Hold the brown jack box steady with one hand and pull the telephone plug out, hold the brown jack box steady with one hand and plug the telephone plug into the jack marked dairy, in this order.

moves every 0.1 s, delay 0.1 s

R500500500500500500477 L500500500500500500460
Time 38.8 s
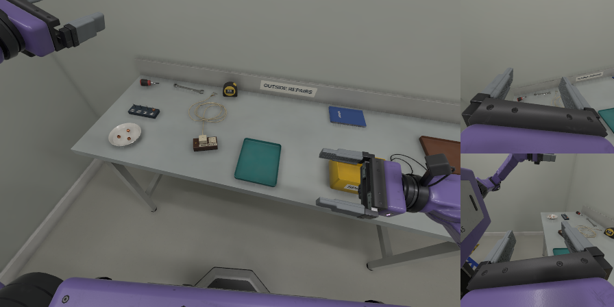C553 R546585299404507527525482595094e624604208 L428531361528507596587540471094e368570251

R497503505499500496500 L503506499497499500460
R491508513497499490500 L508516498493497500460
R484514524495497483500 L516529497488495499479
R477519534494496480500 L523540497485493498500
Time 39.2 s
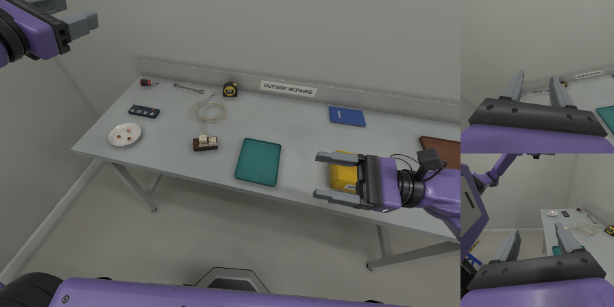C553 R544586302404514526523482596071e626602211 L430534360526511596588538471040e368570252

R474522541493495479500 L527547496484492497500
R473523544494496478500e510392579 L528550496484491496500
R473523544494496479500 L528551495485491496500
R470523543495496481500 L527551494485492496500
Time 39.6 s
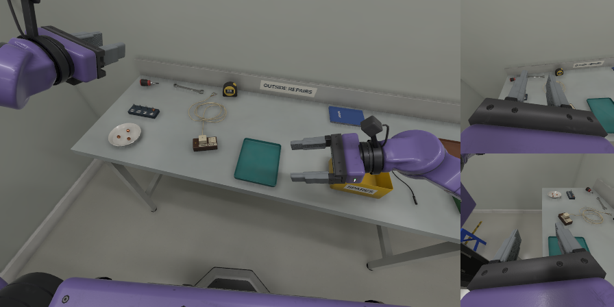C553 R535594316410540518513485598071e635572235 L439551359518529594592529474040e369566255

R470523543496495483500e466447574 L528551494485492495500
R471523543496495485500e464471568 L528550495486492495500
R470522542496495487500e461485564 L529550495487492495500
R470522542497496488500 L528549495489492495500
